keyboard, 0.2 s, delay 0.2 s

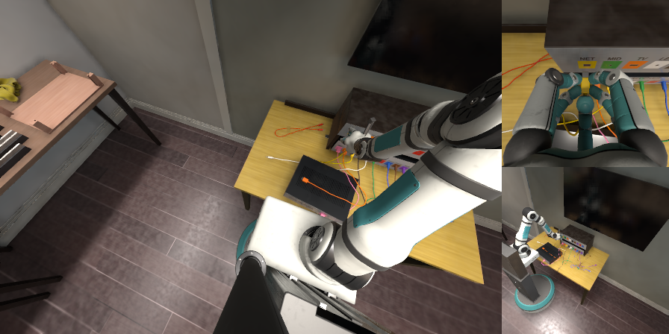R 485 677 461, 27 70 67, 34 58 -74, 22, tips 0 -22 146, 22 -7 147, 9 9 144, 12 -17 93, -11 -6 144. Base. Camera 1637, 0 91 42, 100 0 0

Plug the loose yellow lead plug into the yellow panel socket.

> d3 f1 w4 x15
